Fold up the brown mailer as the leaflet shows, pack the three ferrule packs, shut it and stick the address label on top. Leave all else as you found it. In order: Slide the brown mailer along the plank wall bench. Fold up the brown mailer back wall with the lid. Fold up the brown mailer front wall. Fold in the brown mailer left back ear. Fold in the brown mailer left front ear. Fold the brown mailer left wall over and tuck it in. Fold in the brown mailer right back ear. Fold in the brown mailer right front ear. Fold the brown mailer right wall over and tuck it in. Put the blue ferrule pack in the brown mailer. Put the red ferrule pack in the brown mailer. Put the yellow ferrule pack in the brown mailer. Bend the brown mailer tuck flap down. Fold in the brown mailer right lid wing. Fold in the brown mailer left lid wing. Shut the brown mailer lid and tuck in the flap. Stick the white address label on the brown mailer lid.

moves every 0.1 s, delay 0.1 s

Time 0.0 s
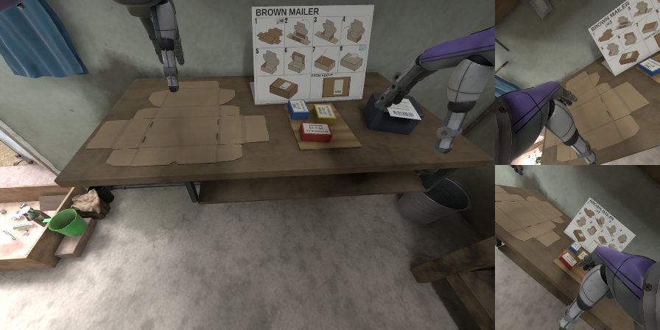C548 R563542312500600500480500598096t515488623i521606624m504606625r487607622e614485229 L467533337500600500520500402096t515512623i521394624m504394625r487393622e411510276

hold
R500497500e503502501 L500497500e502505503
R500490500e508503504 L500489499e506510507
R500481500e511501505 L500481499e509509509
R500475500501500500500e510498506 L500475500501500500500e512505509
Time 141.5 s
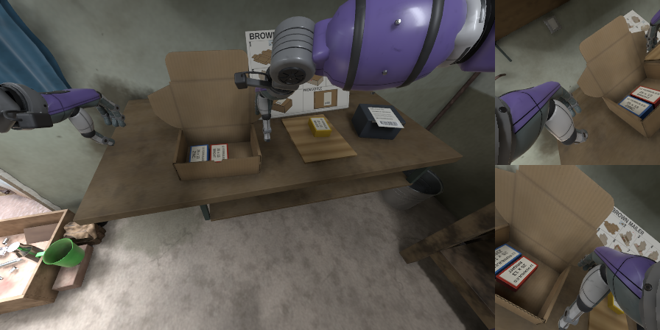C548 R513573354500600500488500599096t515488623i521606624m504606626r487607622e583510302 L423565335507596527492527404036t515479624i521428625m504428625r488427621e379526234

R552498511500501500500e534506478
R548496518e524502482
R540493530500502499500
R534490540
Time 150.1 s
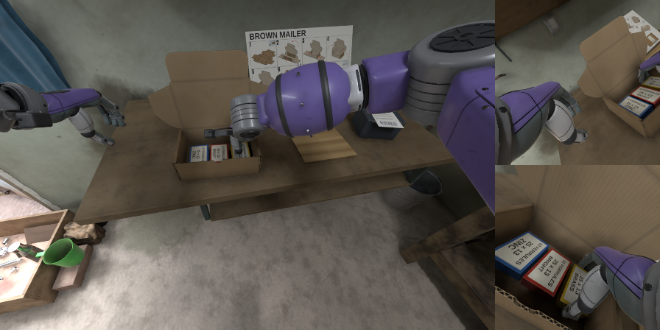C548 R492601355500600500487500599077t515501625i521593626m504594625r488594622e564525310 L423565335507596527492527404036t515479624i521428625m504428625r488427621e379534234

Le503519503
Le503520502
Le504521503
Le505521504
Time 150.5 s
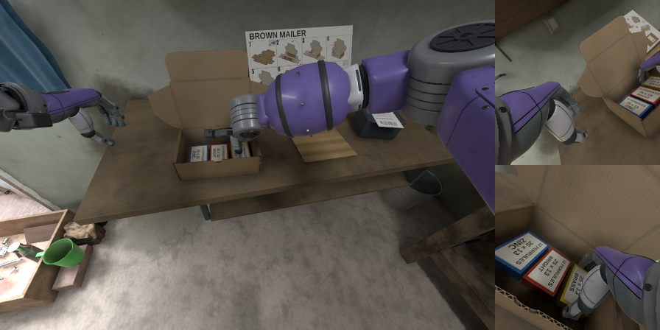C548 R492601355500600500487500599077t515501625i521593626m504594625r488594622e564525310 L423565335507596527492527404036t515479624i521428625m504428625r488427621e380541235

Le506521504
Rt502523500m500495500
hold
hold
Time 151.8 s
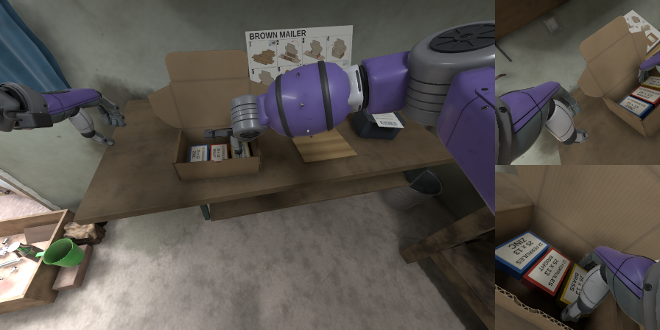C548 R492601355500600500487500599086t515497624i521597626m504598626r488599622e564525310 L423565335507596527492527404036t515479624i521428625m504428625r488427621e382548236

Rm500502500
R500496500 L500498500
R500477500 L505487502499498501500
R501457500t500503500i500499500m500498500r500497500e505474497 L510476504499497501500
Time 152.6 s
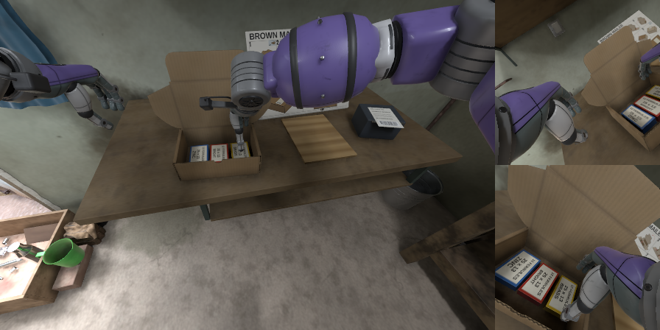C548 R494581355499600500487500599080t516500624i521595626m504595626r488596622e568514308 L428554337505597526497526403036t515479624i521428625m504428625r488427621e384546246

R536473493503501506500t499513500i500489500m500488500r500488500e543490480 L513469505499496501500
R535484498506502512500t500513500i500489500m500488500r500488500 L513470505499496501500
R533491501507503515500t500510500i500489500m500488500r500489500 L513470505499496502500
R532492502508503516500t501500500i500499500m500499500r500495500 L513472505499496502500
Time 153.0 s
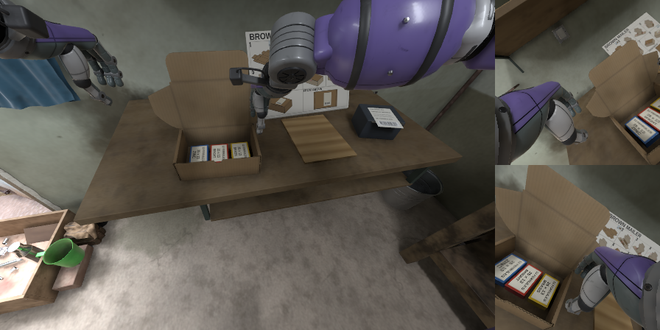C548 R507569352491599505488494599051t515515624i521581626m504580626r488580622e586510300 L433541339502597525501525403036t515479624i521428625m504428625r488427621e389540256

R532492502509503517500t501508499i500495499m500497499r500496500 L517477509500497501500
R532493502508502516500t500502500i500496500m500497500 L520485514501498500500
R532493503508502516500t500504499i500495499m500497499 L523490518501498500500
R532494503508503517500t500511498i499491499m500494499 L525493519502498501500
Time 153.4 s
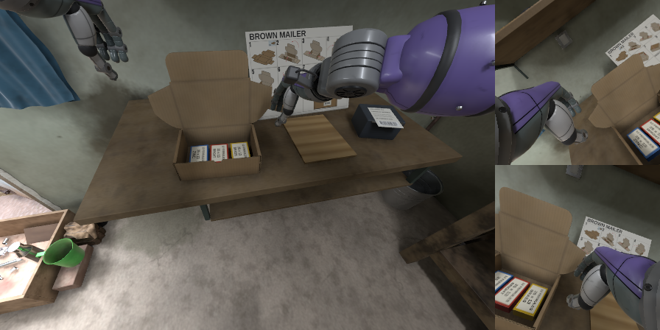C548 R520565354468593518495480598037t516522624i521574625m504575625r488573622e604519288 L440531343499597525505525403036t515479624i521428625m504428625r488427621e396534266

R529494504508503517500t500499500i500499500m500499500 L525495519502498501500
R524493505506503517500i500502501 L525495519502498500500
R512493511501504517500 L525494520502498500500
R500493518496505517500 L525494521502498500500
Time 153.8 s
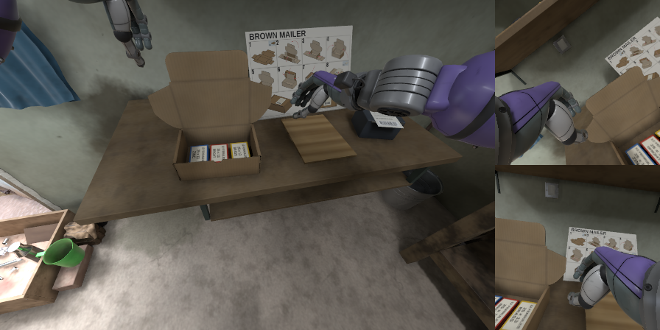C548 R531562356448580529506470595032t515524624i521571625m504571625r488573622e616526274 L450528351498596527508527404036t515479624i521428625m504428625r488427621e405532275

R492494521493505517500e492496514 L525495521502498500500
R490493522492504517500 L525495520502498500500
R491492521492504517500 L526494519502498500500
R491493520492505516500 L524496519502498500500
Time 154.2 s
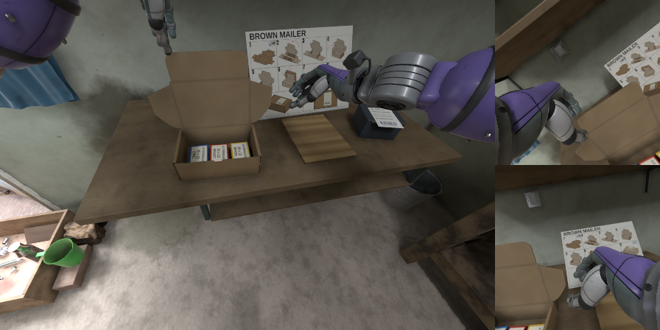C548 R529558364431567526518481596036t515521624i521572626m504572625r488573622e614526277 L461526360497596529511529405036t515479624i521428625m504428625r488427621e416528282

R491494520492505516500 L517507516
R491494520493504516500 L508516513
R495496513496503510500 L502514508501500500500
hold
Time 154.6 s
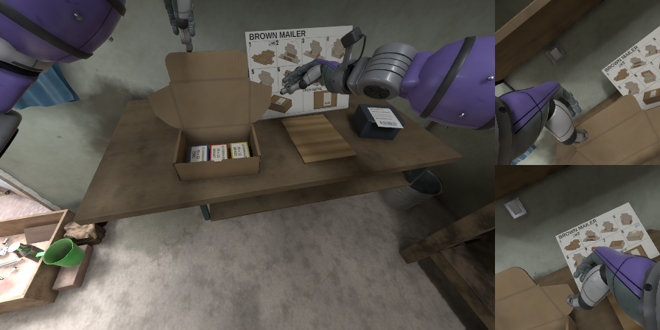C548 R524555372418552524527498596036t515521624i521572626m504572625r488573622e609526283 L468528367496595530513530405036t515479624i521428625m504428625r488427621e424528286

L501500499
R500500499500500500500
hold
hold
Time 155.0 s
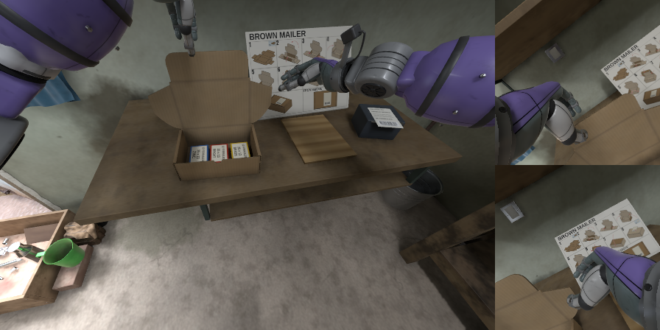C548 R524555373417550524528500596036t515521624i521572626m504572625r488573622e609526284 L468530367496595531513531406036t515479624i521428625m504428625r488427621e424529286

L499510503t500498500i500502500m500503500r500502500
L499519506t500495500m500501500r500503500e497508499
L499523507500499500500t501485497i500508499m500504499
L499520506t500499500i500501500m500501500
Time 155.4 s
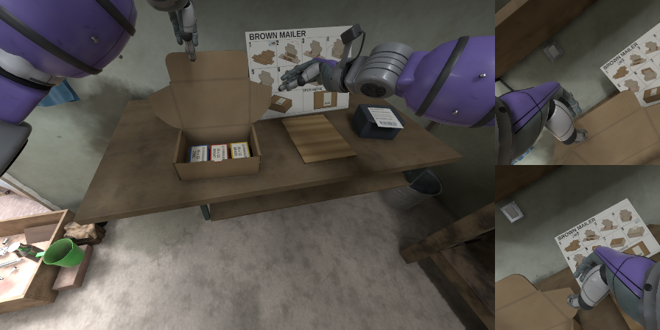C548 R524554373417550524528500596036t515521624i521572626m504572625r488573622e609526284 L468533369496595530513531406032t515477624i521429625m504429625r488429621e423531286

L500512504t501490498i500506499m500505499
Lt499507502i500497501m500500501
hold
Lt499503501i500500501m500501500r500502500
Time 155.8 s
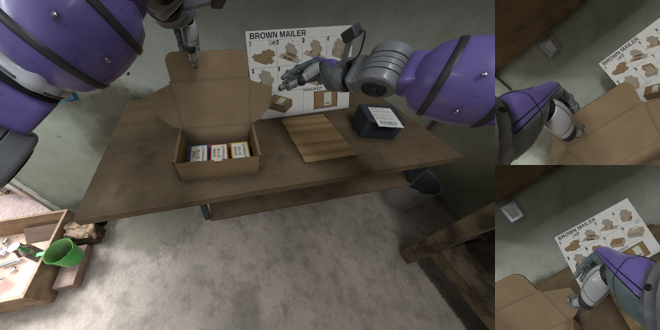C548 R524554373417550524528500596036t515521624i521572626m504572625r488573622e609526284 L468539370496595531513531406023t515471624i521433625m504432625r488430621e423533286

Lt500495500i500505500m500505500r500504500
Li500506500r500504500
Lt500495500i500506500m500505500r500504500
Lt500496500i500506500m500505500r500504500
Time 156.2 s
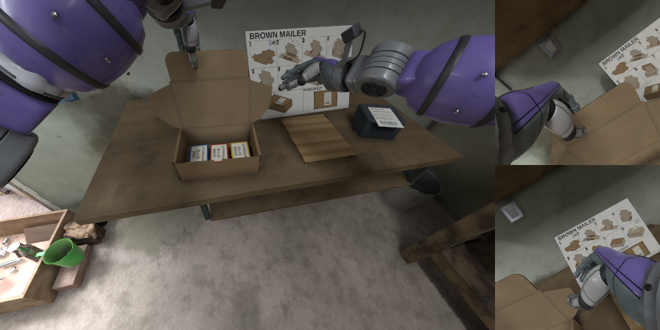C548 R524554373417550524528500596036t515521624i521572626m504572625r488573622e609526284 L468539370496595531513531406019t515469624i521436626m504436625r488433621e423533286

Lt500496500i500506500m500505500r500504500
Lt500496500i500507500m500505500r500504500
Lt500496500i500507500m500505500r500504500
Lt500496500i500507499m500505500r500504500
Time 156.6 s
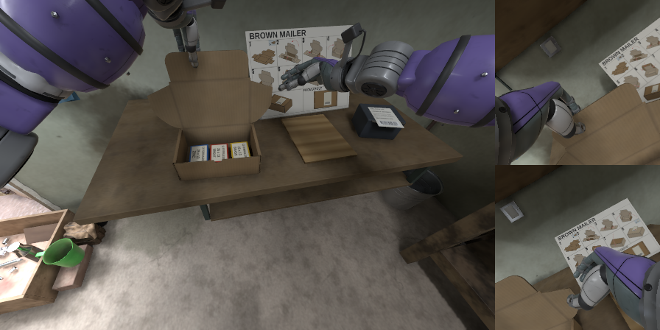C548 R524554373417550524528500596036t515521624i521572626m504572625r488573622e609526284 L468539370496595531513531406008t515465624i521443626m504442625r488438621e423533286

Lt500496500m500505500r500504500
Lt500499500m500501500r500505500
Lt501487495i499509497m500503498r500510500
Lt503474488i498516493m500506496r500509500
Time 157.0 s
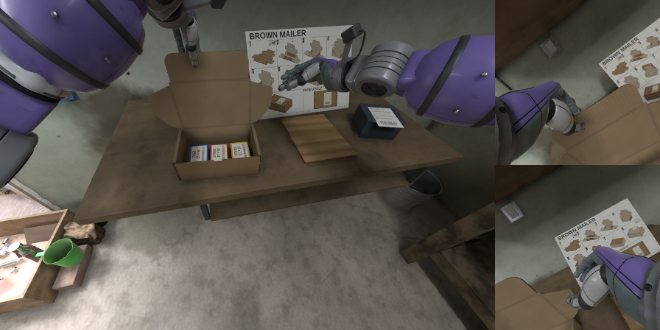C548 R524554373417550524528500596036t515521624i521572626m504572625r488573622e609526284 L468539370496595531513531406001t515463625i521447626m504446626r488443621e423533286

Lt504466482i498521490m501509495r501505498
Lr501507497
L500500499501500500500i500521490r501508496
L500500497507500501500r501507497
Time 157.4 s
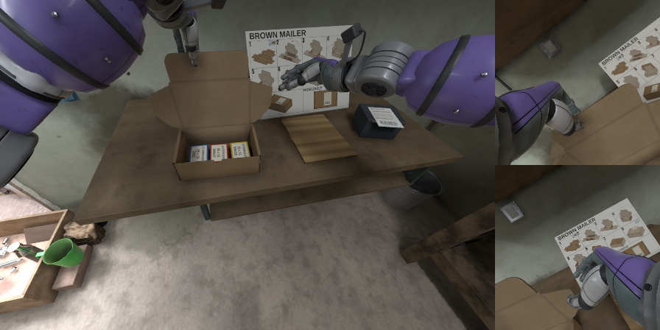C548 R524554373417550524528500596036t515521624i521572626m504572625r488573622e609526284 L468539370496595530513531406000t515460624i520448626m505447625r487447622e423533286

L501501494514500502500r502508496
L501502492518500502500
L501502492518500502500
L501504491518499502500
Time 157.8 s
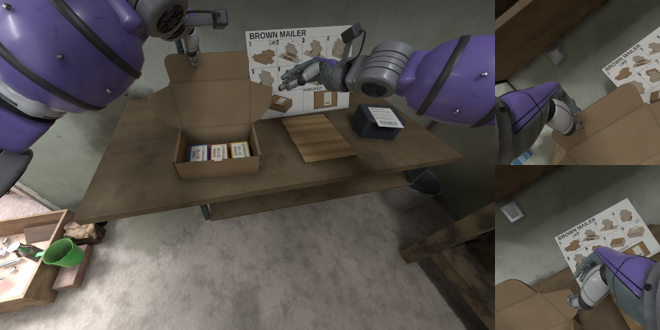C548 R524554373417550524528500596036t515521624i521572626m504572625r488573622e609526284 L468539368493587549512549414000t515460624i521448626m505447625r488447622e417541282

L502505490518499502500e487517489
L502506489518500503500
L502508489518500503500
L501510489518499502500
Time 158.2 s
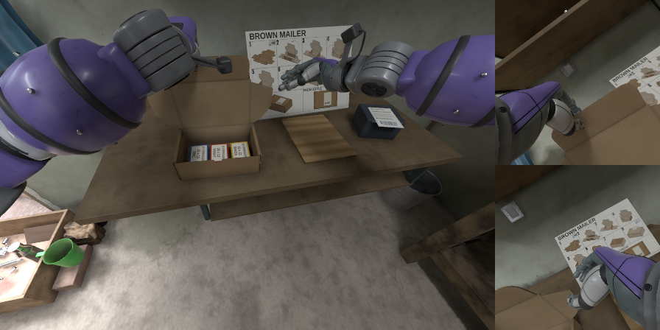C548 R524554373417550524528500596036t515521624i521572626m504572625r488573622e609526284 L469540365491574567510568427000t515460624i521448626m505447625r488447622e413546279

L501513490518499502500
L501516490518500503500
L501518491518500503500e496523487
L501520493518499502500e499522488
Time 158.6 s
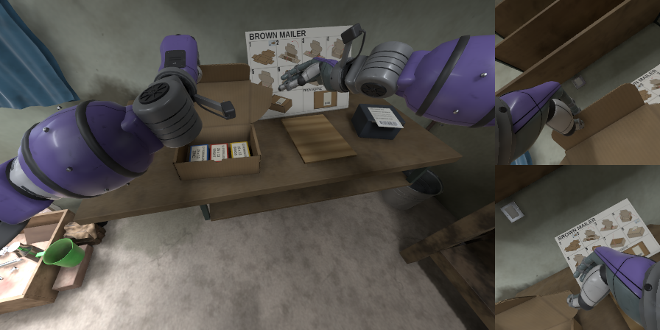C548 R524554373417550524528500596036t515521624i521572626m504572625r488573622e609526284 L469542361489553584507585447000t515460623i521448626m505447625r488446622e410556274

L500522496517499502500t504469484
L500525498517499502500
L500525500517499502500
L500525501517499502500
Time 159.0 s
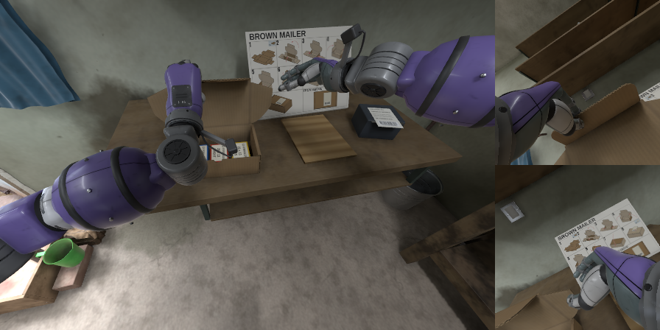C548 R524554373417550524528500596036t515521624i521572626m504572625r488573622e609526284 L470548358487529595504596472000t515459623i521448626m505447625r488447622e410565269

L500523502516500502500
L500517503510500502500
Lm499507497
hold
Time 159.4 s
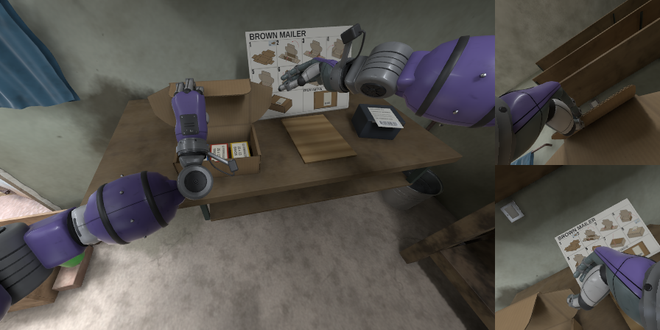C548 R524554373417550524528500596036t515521624i521572626m504572625r488573622e609526284 L470554358486506599500600494000t515460624i521448626m505448624r488448622e414571267

hold
Lt502483494i499511496m501503499r500503498
Lt501500500i500500501m501500500r500500501
Lt500501500i500499500m501499500r500499500
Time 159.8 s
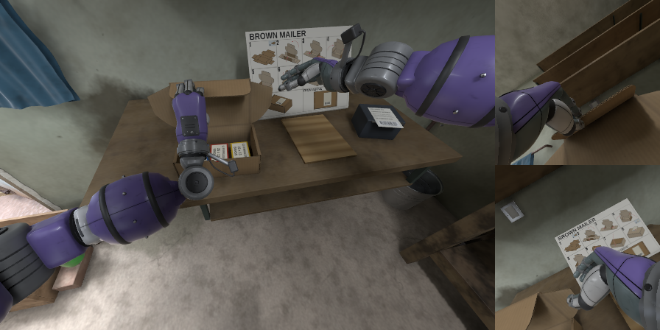C548 R524554373417550524528500596036t515521624i521572626m504572625r488573622e609526284 L470554358486505599500600495000t515461624i521448626m504448624r488449621e414571267

Li500498500m500498500r500498500
Lt500501499i500499499m500498499r500498499
Lt500502499i500498499m500498499r500498499
Lt500508500i500487500m500491500r500494500
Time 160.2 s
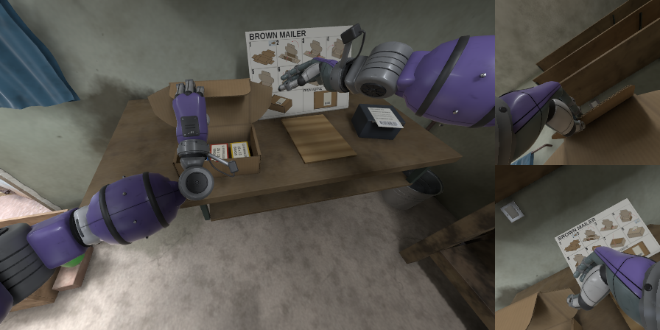C548 R524554373417550524528500596036t515521624i521572626m504572625r488573622e609526284 L470555358486506599500600494003t515462624i522445626m504445625r488445622e414572266

Lt500507501i499489499m500490501r500493499
Lm500490501r501491499
L499502501i499500499r501493499
L500499494t500505500i500497500m500492500r501491499e497498500
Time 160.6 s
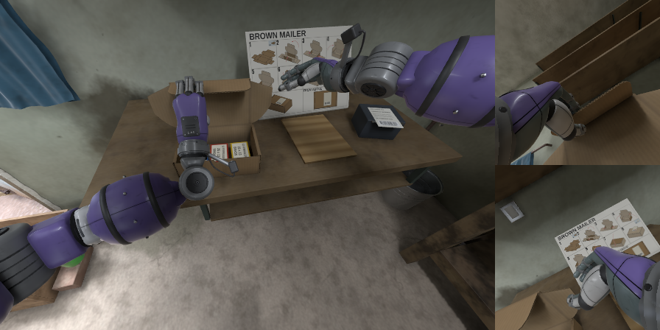C548 R524554373417550524528500596036t515521624i521572626m504572625r488573622e609526284 L470555358486506599500600494021t515470624i521434625m504434625r488435621e414572266

L502493482t500509500i500494500m500489499r500488499e493498496
L498491477498501497500i500494500m500494500r500493500e488499491
L489493480495503492500i500496500m500501500r499500501e484499487
L483496485493505487500e480497484
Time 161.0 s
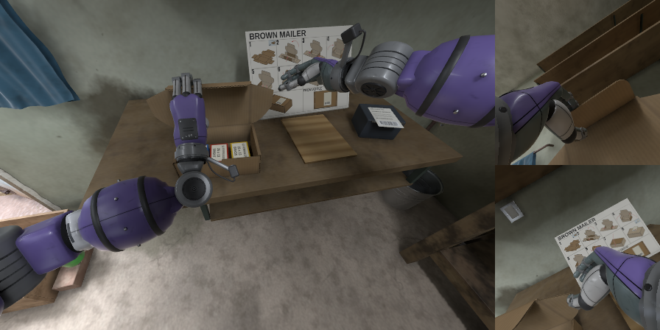C548 R524554373417550524528500596036t515521624i521572626m504572625r488573622e609526284 L470553352487508599502600492037t515477625i521427625m504423625r488423620e411571265

L479497487492506485500r499504501e478495482
L478499488492506485500i500502500r500503500e478494481
L477499489492506485500m500502500e478493480
L477498489492506485500e477490479
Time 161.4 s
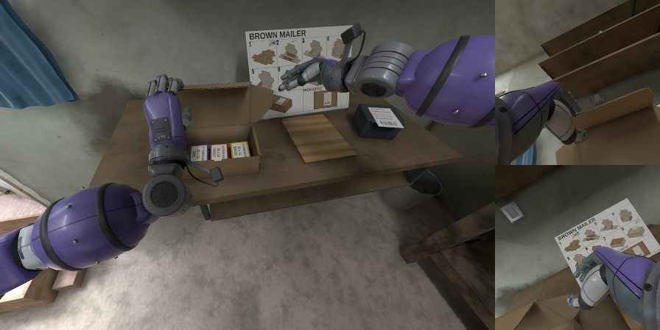C548 R524554373417550524528500596036t515521624i521572626m504572625r488573622e609526284 L462552346498521598521596480038t515479625i521426625m504426625r487427622e402569257

L477498489492506485500e477488478
L478498490492506485500e479487477
L478499491492507484500e479485476
L478500496491506485500
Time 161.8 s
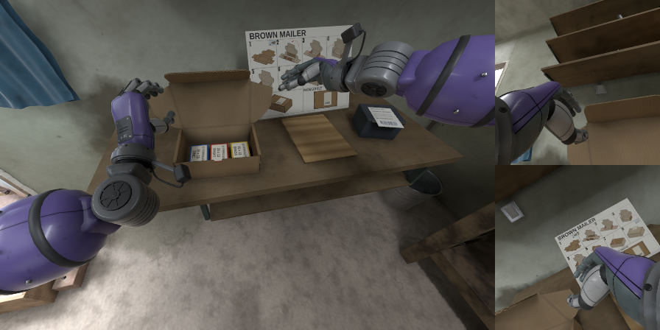C548 R524554373417550524528500596036t515521624i521572626m504572625r488573622e609526284 L453552341513531594539586466036t515479625i521427625m504428625r488428622e393564248

L477502505489506487500m500499500
L477503511488506487500
L476504513488507487500
L476504513488507487500
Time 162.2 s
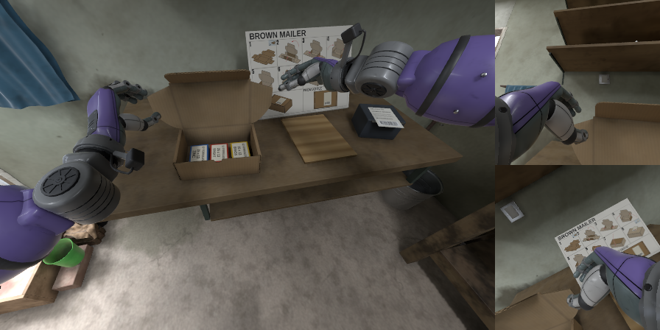C548 R524554373417550524528500596036t515521624i521572626m504572625r488573622e609526284 L444553342528541587552570450037t515479625i521427625m504428625r488428622e386557240

L476504513488506488500
L476504513487506488500
L477504513488506488500
L479504513488506487500
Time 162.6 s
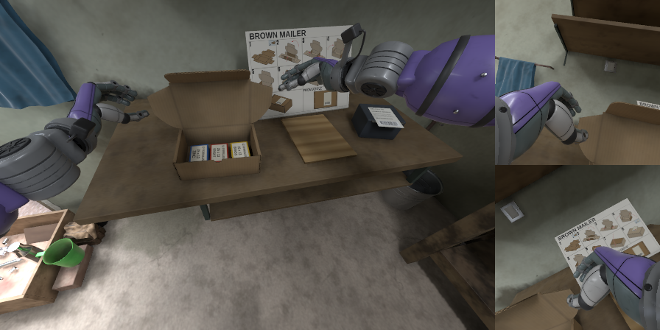C548 R524554373417550524528500596036t515521624i521572626m504572625r488573622e609526284 L435555347545548575557549434037t515479625i521427625m504427625r488428622e382550235

L482504515487506487500e496479503
L489502516487506488500
L496499519487506489500
L502498520486506489500
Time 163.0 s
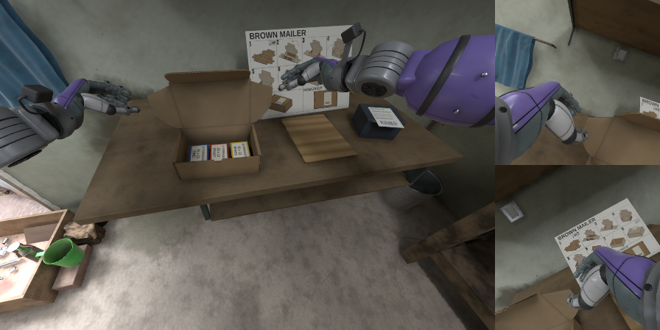C548 R524554373417550524528500596036t515521624i521572626m504572625r488573622e609526284 L428556352561551561558525422037t515479625i521427625m504427625r488428622e380541237

L505498520486506489500
L504498516489504491500
L502499507495502496500
hold
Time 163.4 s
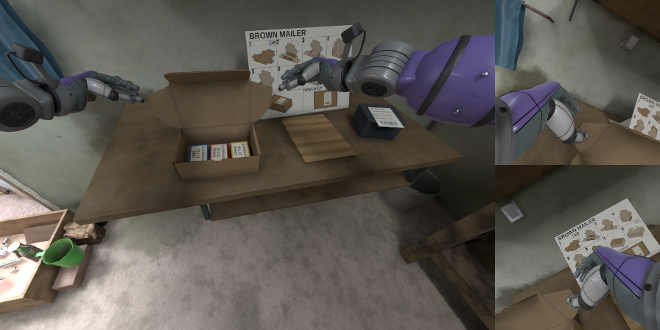C548 R524554373417550524528500596036t515521624i521572626m504572625r488573622e609526284 L430555360573550547553502415037t515479625i521427625m504427625r488428622e383534246

hold
hold
R488507502t500501500i500498499r500497500e493501508 L508506504t500499500r500503500
R477514504t500505500i500495499m500499500e487505515 L516511507500501500500t500494499i500503500m500501500
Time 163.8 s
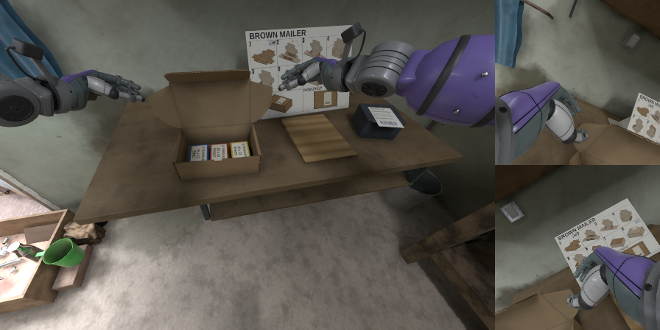C548 R524554373417550524528500596036t515521624i521572626m504572625r488573622e609526284 L430555360573550546553501415037t515479625i521427625m504427625r488428622e383533246

R474516506t500502500i500497500m500498500r500498500e486509516 L518513510t500497500i500502500m500502500r500502500
R479513506500501500500t500502500i500499500m500499500e486509514 L515511509t500498500m500501500e507504513
R488507503t500506499i500497500m500497500 L509506505t500495499i500503499m500502499
Rt500501500i500499500m500499500 Lt500499500i500501500m499500500
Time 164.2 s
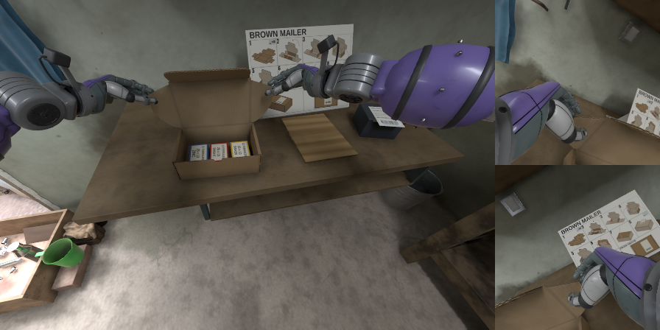C548 R515560375417550524528500596031t515524624i521569625m504571625r488570622e603528290 L436560363574550545552500415032t515476624i521429625m504429625r488430622e386536251

Rt500504499i500497499m500498499 Lt500496499i500503500m500501500
R500500500t500499501i500498500m500498500r500497500 L500499500t500501501i500500501r500502500
Rt500502500i500496500m500496500r500495500 Lt500497500i500504500m500504500r500505500
Rt500502501r500495500 Li500505500m500504500
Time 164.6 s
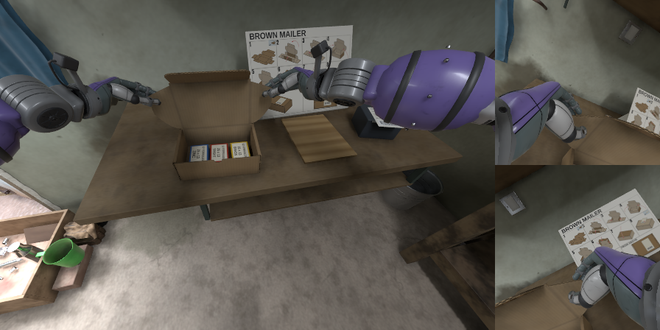C548 R514561376417550525529500596024t515527624i521565625m504567625r488568622e602529291 L437561364574550545552501415026t515473624i521432626m504430625r488432622e386536252

Rt500504500i500496500m500496500r500495500 Lt500496500i500506500m500504500r500505500
Ri500496500m500496500r500495500 Lt500497500i500505500m500504500r500505500
Rt499504500m500496500r500495500 Lt500497500i500505500m500504500r500505500
Ri500496500m500496500r500499500 Lt500497500i500506500m500504500r500505500
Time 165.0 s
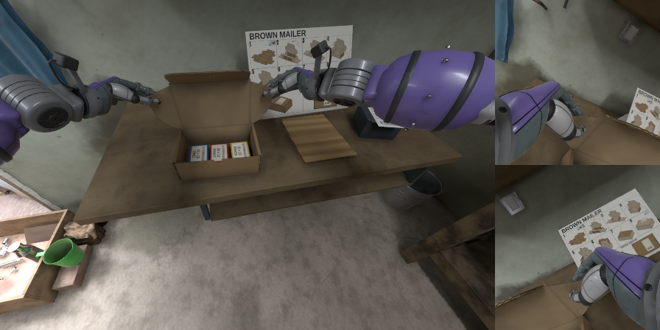C548 R514561376417550525529500596015t515531624i521560625m504562625r488562622e602529291 L437561364574550545552501415016t515469624i521439626m504436625r488438622e386536252

Rt500504500i500496500m500496500r500501500 Lt500497500i500505500m500504500r500505500
Rt500504500i500496500m500496500 Lt500497500i500506500m500504500r500503500
Rt500504500i500496500m500495500 Lt499496500i500506500m500504500r500499500
Rt500504500i500496500m500495500 Li500506499m500504500
